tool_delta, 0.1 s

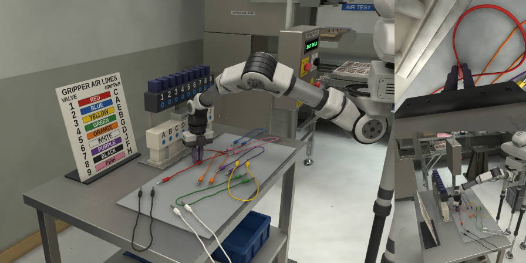R 1 632 1346, -1 100 1, 92 0 39, 13. Base. Camera 652, 0 35 93, 100 0 0

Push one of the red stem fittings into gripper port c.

R500500499500500503487 B500500500
